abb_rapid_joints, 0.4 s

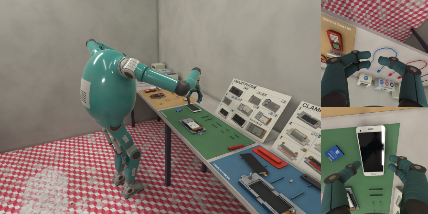R joints 50 60 -31 90 70 -99 46, 488 -358 58, -2 0 -100, 96 -28 -1, 65, tips 0 -42 145, 12 41 146, -12 40 146. L joints 34 109 -41 130 -100 45 140, 388 383 117, 37 -9 -92, -5 99 -12, 14, tips 0 16 129, 12 -15 131, -12 -15 131. Torso joints 471. Base. Camera -536 -1233 626, 56 71 -42, 78 -62 -2
T_ROB_R: MoveAbsJ [50.5,60.4,-31.3,90.4,69.9,-98.9,46.1], vmax, fine, tool0;
T_ROB_R: g_MoveTo 65.1;
T_ROB_R: Set_thumb [0.0,-41.7,145.4];
T_ROB_R: Set_index [11.5,40.7,146.3];
T_ROB_R: Set_middle [-11.5,40.2,146.3];
T_ROB_L: MoveAbsJ [34.3,109.0,-40.9,129.6,-99.9,44.5,140.4], vmax, fine, tool0;
T_ROB_L: g_MoveTo 14.4;
T_ROB_L: Set_thumb [0.0,16.4,129.5];
T_ROB_L: Set_index [11.5,-15.1,130.7];
T_ROB_L: Set_middle [-11.5,-15.1,130.8];
Set_torso [471.0];
Set_base [0.0,0.0,0.0];

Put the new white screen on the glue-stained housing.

T_ROB_R: MoveAbsJ [49.9,60.4,-31.2,90.7,69.6,-98.2,46.0], vmax, fine, tool0;
T_ROB_R: g_MoveTo 65.6;
T_ROB_R: Set_thumb [0.0,-41.9,145.0];
T_ROB_R: Set_index [11.5,40.8,146.3];
T_ROB_R: Set_middle [-11.5,41.1,146.2];
T_ROB_L: g_MoveTo 14.3;
T_ROB_L: Set_thumb [0.0,16.2,129.4];
T_ROB_L: Set_index [11.5,-14.5,130.6];
T_ROB_L: Set_middle [-11.5,-14.5,130.7];
Set_base [0.1,-0.1,0.0];
